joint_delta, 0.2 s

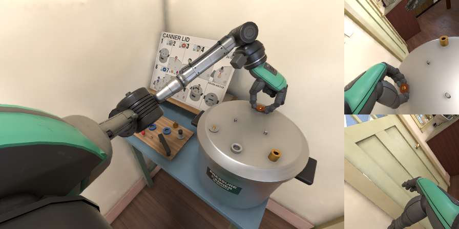R joints -35 0 41 140 31 -20 78, 365 -452 282, 96 22 -16, 23 -97 6, 96, tips 15 -12 123, 21 106 124, 4 106 125, -13 107 122, -28 104 102. L joints 66 22 -38 76 78 -90 -45, 564 71 277, -1 -1 -100, -13 99 -1, 20, tips 14 -27 125, 24 -63 125, 6 -62 126, -10 -43 56, -22 -42 50. Torso joints 249. Base. Head 38 38. Camera 120 53 606, 55 48 -68, 61 -79 -7

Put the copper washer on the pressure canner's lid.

R501500500500499499500500 L497500499499499503497486t502488497i499505498m500507497r500500500l501501500 B500500500
